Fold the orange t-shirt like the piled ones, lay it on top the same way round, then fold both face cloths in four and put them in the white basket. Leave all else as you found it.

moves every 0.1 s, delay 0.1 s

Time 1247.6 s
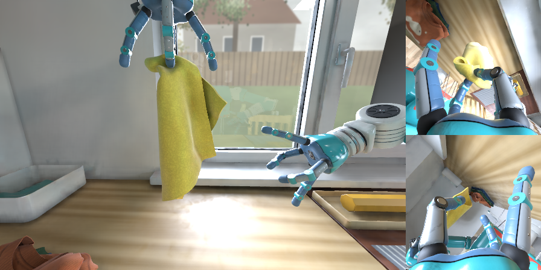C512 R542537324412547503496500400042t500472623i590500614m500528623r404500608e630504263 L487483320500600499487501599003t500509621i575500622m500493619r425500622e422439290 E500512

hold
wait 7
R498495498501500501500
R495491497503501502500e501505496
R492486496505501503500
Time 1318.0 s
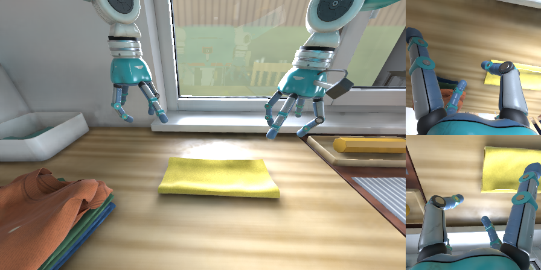C530 R550538328494600500429495570051t500468623i595500610m500532623r408500612e606456288 L461534337500600500565500576043t500528623i595500610m500472623r404500608e417443294 E500530

R501499496 L495497497
R500499498500499500500
hold
hold
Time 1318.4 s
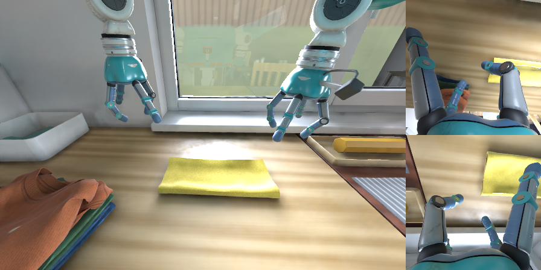C530 R550538327493600500426495567051t500468623i595500610m500533623r408500612e607456287 L460533336500600500567500574043t500528623i595500610m500472623r404500608e415442294 E500530

R500498499500498500500e497497501 L502499498500497500500t500501500m500499500
R499498498501496499500 L503499497500494500500
R497499498501493499500 L504499497500492500500
R496499497500491499500t500501500m500498500r496500496 L505500496500489500500
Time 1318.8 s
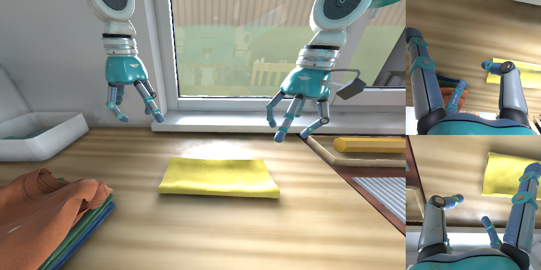C530 R550538326494600501423495564051t500468623i595500610m500533623r408500612e607455287 L460533336500600500562500578045t500529623i595500610m500471623r404500608e416442294 E500530

R496500497500490499500m500499500r497500497 L506501495501486500500
R495500497500489499500r496500496 L507501494501484500500
R494501497500488498500r497500497 L508501494501484500500
R494501497501487498500 L508502495501484500500e512495500
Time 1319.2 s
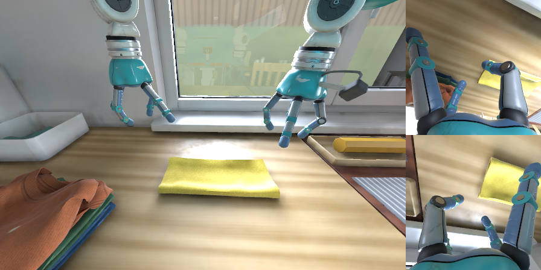C530 R548539326495600499414496551049t500469623i595500610m500532623r408500612e605455288 L463534334500600501544499590045t500529623i595500610m500471623r404500608e418440294 E500530

R494501497501487499500 L508503495500483500500e513495500
R494502496500488499500t500501500m500499500r496500496 L508503494500483500500
R494502497500488498500r497500497 L508503495501484500500
R494502497500487498500r495500496 L508504495501484500500
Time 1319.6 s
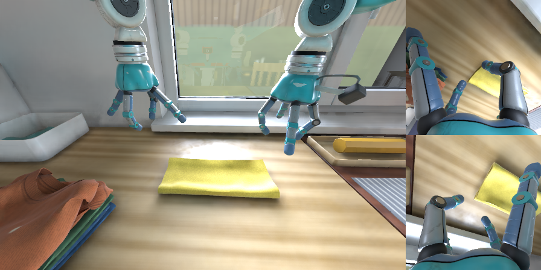C530 R545541324498600499406499533048t500469623i595500610m500531623r408500613e603456290 L467536332500600501521499598045t500529623i595500610m500471623r404500608e423439294 E500530

R494503497501487499500r497500497 L509505495501484500500
R494504497501488499500m500499500r496500496 L509505494501483500500
R494503497500488499500r497500497 L509504494501483500500
R494503498500488498500 L509505495501484500500
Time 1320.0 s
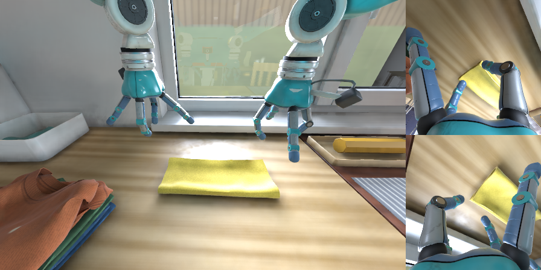C530 R543542324501600500401501515047t500470623i595500610m500530623r408500612e600458291 L470539330500600503496497600045t500529623i595500610m500471623r404500608e429438294 E500530

R494504498500488498500 L509506495500484500500e510505502
R494504497500487499500e490501504 L510505496500483500500
R493504498501487499500 L509506495501483500500e510504501
R493504498501487499500 L510506495502484500500e509505502
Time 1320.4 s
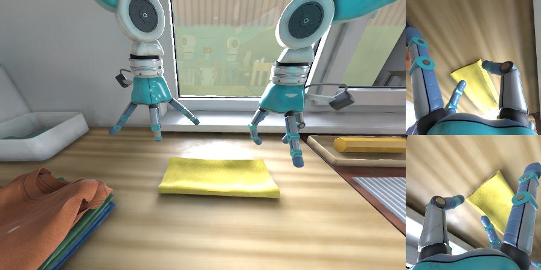C530 R540544323503600500400503496047t500470623i595500610m500530623r407500612e597459293 L475542328499600503471497596045t500529623i595500610m500471623r404500608e434438294 E500530

R493506497501486499500 L510507495502484500500
R493507498501486499500 L510508495501484501500
R493508497500486499500 L510510495501484501500
R493509498500486499500 L511510495501484501500e515508501
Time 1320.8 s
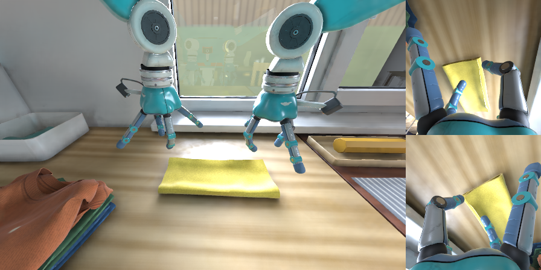C530 R537548322505600502403505475047t500470623i595500610m500530623r407500612e593460294 L479546326497600504449495586045t500529623i595500610m500471623r404500608e439440294 E500530

R493510498501486499500 L511511495502483501500e512511502
R493510498501486499500 L511512496502484501500
R494509499501487499500 L510510496501486501500
R495508499501490499500 L508508496501488500500
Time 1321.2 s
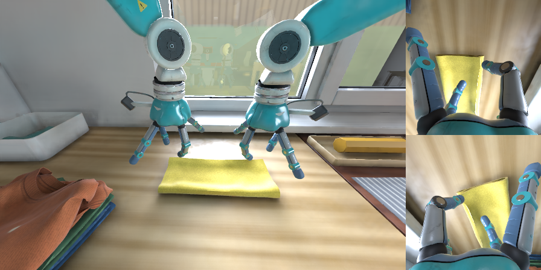C530 R534552322506600504411507455047t500470623i595500610m500530623r407500612e590463296 L483551325494600505430493571045t500529623i595500610m500471623r404500608e446444294 E500530

R496506498500492499500 L506507497501490500500
R496504498500494499500 L505505498501493500500e506507501
L503502498500496500500
R500499499500499500500
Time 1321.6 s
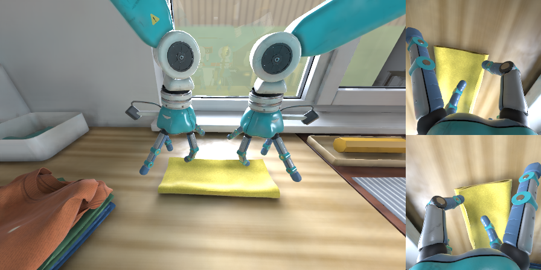C530 R532556322507600505416508446047t500470623i595500610m500530623r407500612e587466297 L486555324494600505421492561045t500529623i595500610m500471623r404500608e450447294 E500530

hold
L500498500
R500499500
R500500500 L500500499
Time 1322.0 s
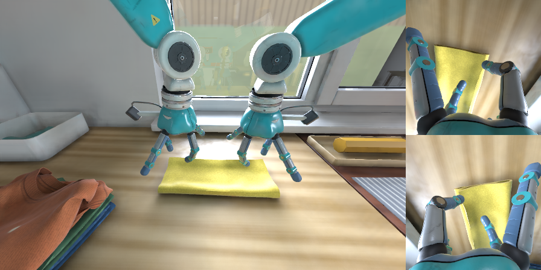C530 R533556322507600504416508446047t500470623i595500610m500530623r407500612e587466297 L486555324494600505420492560045t500529623i595500610m500471623r404500608e450447295 E500530

R499502499 L500502498
R499504499 L500504498
R500505499 L499505498
R500507499 L500507498501500501500
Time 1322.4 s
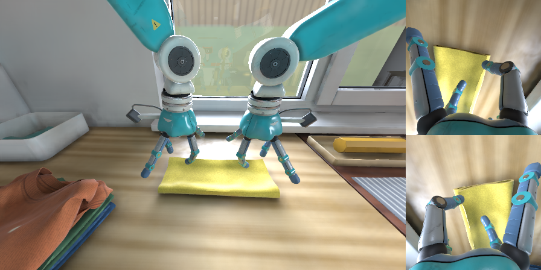C530 R532557322507600504416508446047t500470623i595500610m500530623r407500612e587467297 L486556324494600505420492560045t500529623i595500610m500471623r404500608e450448295 E500530

R499508499501500500500 L500508497e500508502
R499508499 L500507497e495510504
R499506500 L499505498
R499504500 L500504499500501500500
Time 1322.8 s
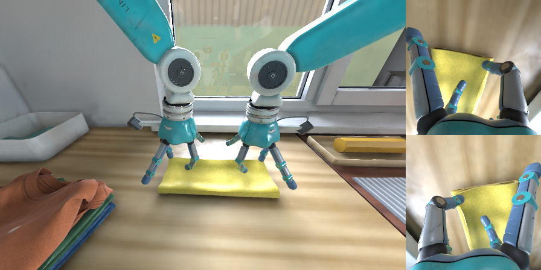C530 R532561322507600505416509446047t500470623i595500610m500530623r407500612e586469297 L486560323493600506420491560045t500529623i595500610m500471623r404500608e450451296 E500530

R500503499 L501503498
hold
Rt500501500
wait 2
R500499499 L500499499
R500500499 L500500499
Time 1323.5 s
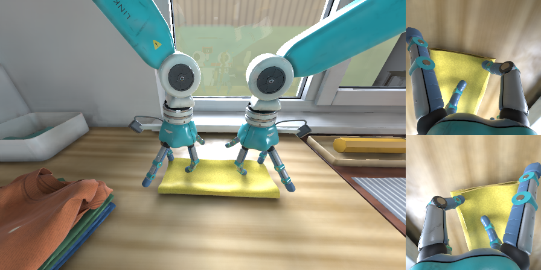C530 R532563322507600505416509446046t500470623i595500610m500530623r407500612e585471297 L486562323493600506421491561045t500529623i595500610m500471623r404500608e450453296 E500530

R500502499 L500501499
R500502499 L500502500
R500502499 L500502500
L500501499
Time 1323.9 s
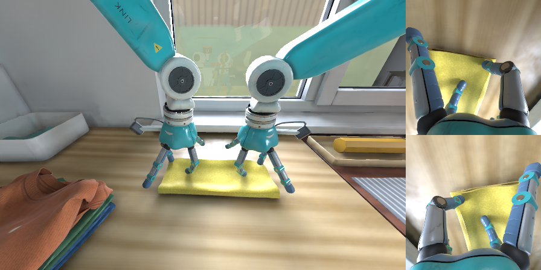C530 R532564322507600505416509446046t500470623i595500610m500530623r407500612e585471297 L486563323493600505421491561045t500529623i595500610m500471623r404500608e451453296 E500530

R500501499 L500501499
Lm500499500
hold
R500501499m500501501 L500500500t500501500
Rt500503499i501500499m500496499 L500501499t500497499i501500499m500504499
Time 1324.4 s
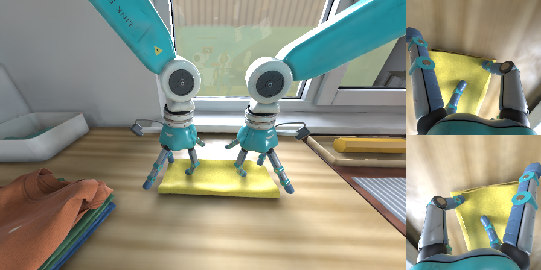C530 R532564322507600505416508446045t500470623i595500610m500529623r407500612e585472297 L486563323493600506421491561045t500529623i595500610m500471623r404500608e451454296 E500530

R500501499t500511497i499500501m500486496r499500499 Lt500492498i499500501m500511497r503500503
R500501499t500517493i496500503m500477490r501500501 L501500499t500486495i497500503m500519493r505500504
R499501499t500517493i494500505m500476489r504500503 L501500499t500483493i495500504m500524489r505500504
R499500498t500512495i494500504m500483492r505500503 L501501498t500486494i494500505m500519491r505500504
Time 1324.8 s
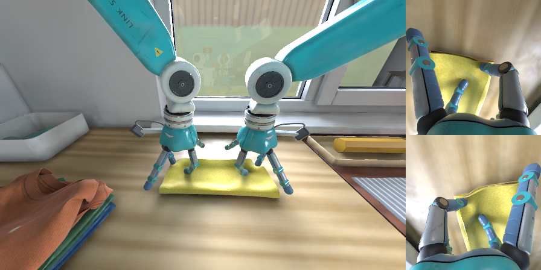C530 R532564322507600505416508446025t500480620i593500611m500519619r408500613e585472297 L486564323493600506421491561029t500522621i594500611m500480620r406500610e451455296 E500530

R499500498t500505499i495500504m500493499r505500503 L501500498t500493498i495500504m500509497r505500504
R499500498t500503501i494500504m500498502r506500504 L502500498t500498501i495500504m500502502r505500504
Rt500502501i494500504m500499502r506500503 Lt500501502m500498503r506500504
R498500498i497500502m500501502r503500502 L501500498t500500502i497500502m500498504r506500504
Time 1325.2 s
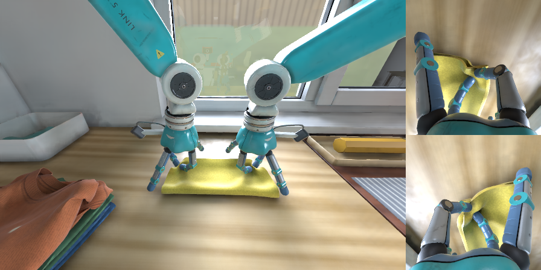C530 R531565322507600505416509446006t500488618i587500616m500507616r414500617e584473297 L487565322493600506421491561004t500511618i588500616m500494615r412500615e452455296 E500530

R498501498t500499501i504500497m500506504r495500497 L501500498t500499502
R498501498t500495503i511500492m500510505r489500493 L502501498t500499502i500500499m500498503r501500500
Rt500494504i511500492m500511506r489500492 Lt500502502i505500496m500494503r494500496
R499501498m500508505 L502501498t500505502i508500494m500491504r488500491
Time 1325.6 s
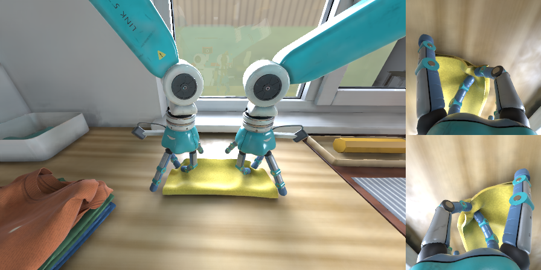C530 R531565321507600505416509446010t500487620i588500615m500511619r412500615e584473298 L487565322493600506421491561006t500511620i584500618m500493619r417500619e452455296 E500530

R499502498t500495504i504500496m500507505r496500496 Lt500506502i511500492m500491504r488500491
R499502499t500500501m500501501r497500497 L501501498t500504503m500493504
R499502499t500508497i500500499m500491496r499500499 L501501498t500501501m500498501
R499502498t500514492i498500502m500482489r501500501 L501502498t500495498i499500501m500507497r501500500
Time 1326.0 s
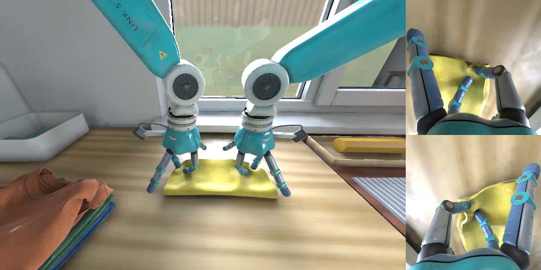C530 R530565321507600506416509446013t500486622i593500611m500513621r407500612e584472298 L488565321493600506421491560013t500514621i595500610m500488621r405500610e453455296 E500530

R498502498t500515492i496500503m500481488r504500503 L501502498t500488494i496500503m500515491r504500503
R498500498i496500503r505500504 L502501498t500486492i494500505m500518488r505500504
R498500498i496500503m500486491r505500503 L502500498i495500504m500514491r505500504
R498501498i495500503r505500503 L502501498i495500504m500514491r505500504
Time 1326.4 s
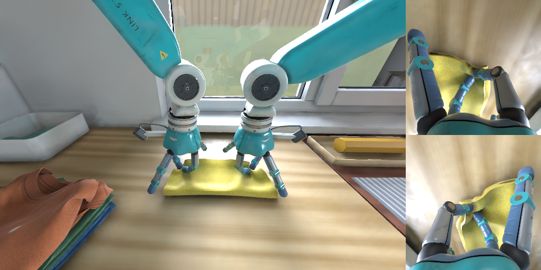C530 R530565321507600505416509446002t500491620i589500615m500507618r411500614e583473298 L488565321493600506421491560003t500509620i592500612m500493618r408500612e453455296 E500530

R498502498m500485491 L502501498i495500504r506500504
Ri497500502r506500503 L502501497i494500504r506500504
R498501497i496500502r506500503 Lt500489494i497500502r506500504
Rt500512493i496500502m500485490r506500503 L501501498i498500501r506500503
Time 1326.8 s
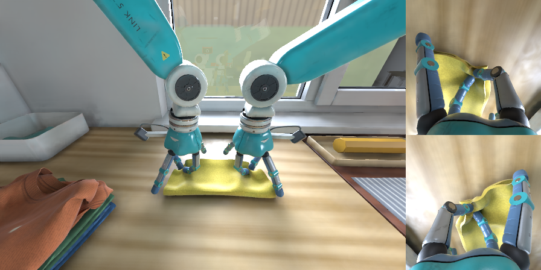C530 R529565321507600506416509446002t500491620i584500618m500507619r417500618e583473298 L489565321493600506421491560002t500509619i586500617m500494618r414500616e454455296 E500530

R498502497r506500503 L502501498i498500501m500514491r506500503
Ri496500502 Li497500502m500515491
R499501498i496500502 Li497500502r505500502
hold
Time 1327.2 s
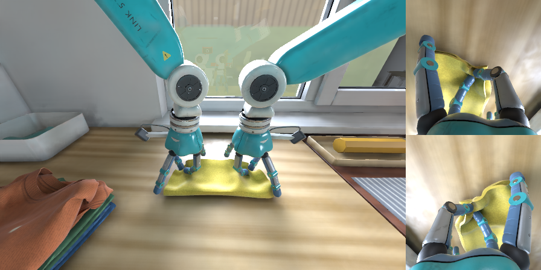C530 R529565320507600506416509446002t500491620i580500620m500507619r424500621e582473298 L489565320493600506421491560002t500509620i583500618m500494618r421500620e454455295 E500530

Ri497500501 Lt500488493i499500500m500515490
hold
hold
Li497500501
Li496500502
Li496500502
Li497500502
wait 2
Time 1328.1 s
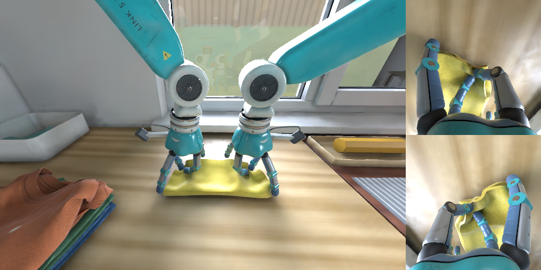C530 R528565320507600506416509446002t500491620i576500622m500507619r425500622e582473298 L489565320493600506421491560002t500509620i576500622m500494619r425500621e454455295 E500530

Li500500499
L500500498i501500499
R500500498 L500499498i500500499
R500497498 L500497498i499500500
R499495498 L500495498
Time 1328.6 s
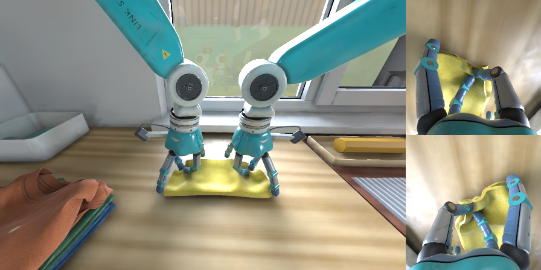C530 R528565320507600505416509446002t500491620i576500622m500507619r425500622e583473298 L489565320493600506421491561002t500509620i576500621m500494619r425500621e454455295 E500530

R499493498 L500493498
R500491498m500484490 L500492498
R500491497 L500491497
R500491496 L501490497
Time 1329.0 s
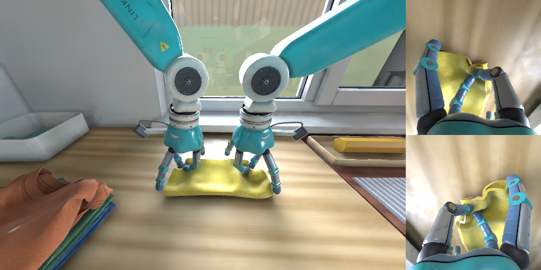C530 R528562319507600505416509446002t500491620i575500622m500507619r425500622e583471298 L489562319493600506421491561002t500509620i575500622m500494619r425500621e454453295 E500530

R500491497 L501490497
R500491496m500484489 L500490497
R500491495 L499491496
R500491495 L500491496
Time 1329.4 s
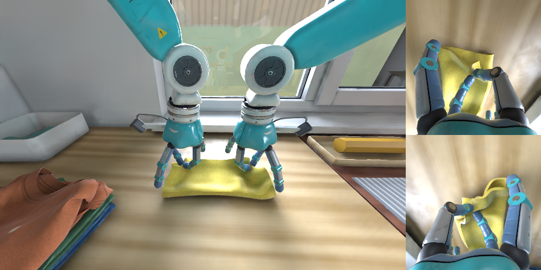C530 R528559318507600505416509446002t500491620i575500622m500507619r425500622e584469297 L489558318493600506421491561002t500509620i575500622m500494619r425500621e453449294 E500530

R500492494 L500491495
R500492494 L500491495
R500492494 L500491495
R500493494 L500492495t500488493
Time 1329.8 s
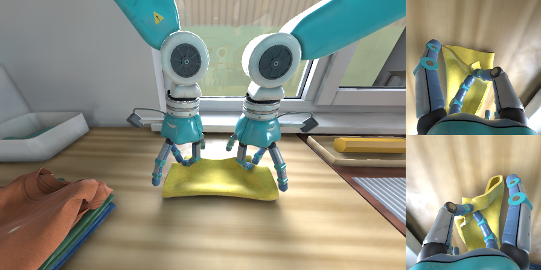C530 R528556315507600505416509446002t500491620i575500622m500507619r425500622e585467297 L489555316493600506421491561002t500509620i575500622m500494619r425500621e453446293 E500530

R500494495 L500494496
R500496496 L500495497
R500497497 Lm500516489
hold
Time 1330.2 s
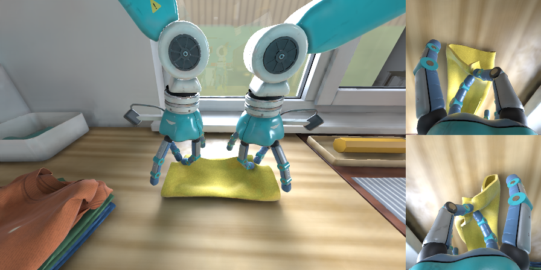C530 R528554314507600505416509446002t500491620i575500622m500507619r425500622e586465297 L489553315493600506421491561002t500509620i575500622m500494619r425500621e453443292 E500530

hold
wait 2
R500495499 L499495499
R500491499 L499491499
R500487500501501500500 L500486499501499499500
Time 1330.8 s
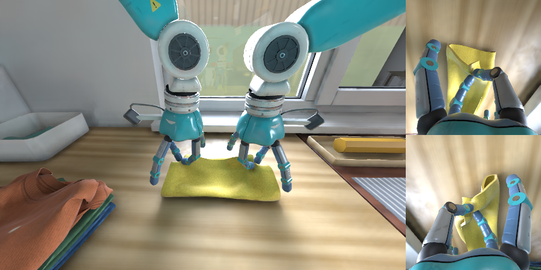C530 R528553314507600505416509446002t500491620i575500622m500507619r425500622e586465297 L489553315493600506421491561002t500509620i575500622m500494619r425500621e453443292 E500530

R500484500501501501500 L500484499t500488492
R500480500501500501500 L499480500501500499500
R500478501501500501500 L499478501501500498500
R500477501501500501500e503485497 L499477501501500498500
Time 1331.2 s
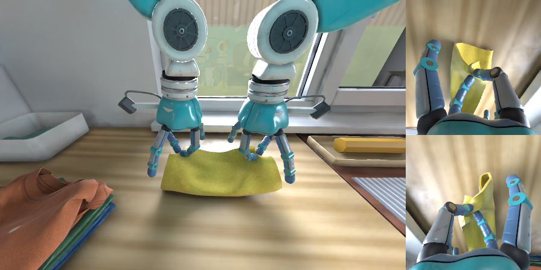C530 R528547314506600506416508446002t500491620i575500622m500507619r425500622e588461296 L489546315494600507420491560002t500509620i575500622m500494619r425500621e450438291 E500530

R500477502502500501500e505484496 L499477502501500499500
R500478502e505486496 L500477502501500499500
R500478502501500501500e505488496 L500478501501500499500
R500477503502500501500e504488496 L499477503502500499500
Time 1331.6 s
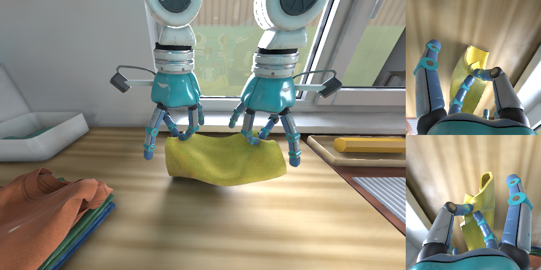C530 R528538315504600508416508447002t500491620i575500622m500507619r425500622e590454294 L489537316497600508420492560002t500509620i575500622m500494619r425500621e446431289 E500530

R500478504502500501500e504489496 L499478504502500499500
R500479506502500501500e503489496 L499479506502500499500
R499479507502500501500 L499479507502500499500
R500479508502500501500 L499478508502500499500
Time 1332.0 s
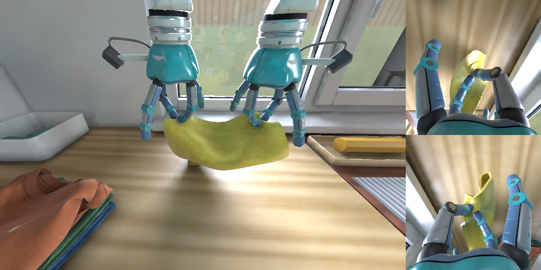C530 R528529317503599511416508447002t500491620i575500622m500507619r425500622e591449293 L488527318498599511420492560002t500509620i575500622m500494619r425500621e443426286 E500530

R500478509502500500500 L500478509502500499500
R500479509502500500500 L500479509502500500500
R499479509502500501500 L499480509502500500500
R500479509503500501500 L499479509503500499500
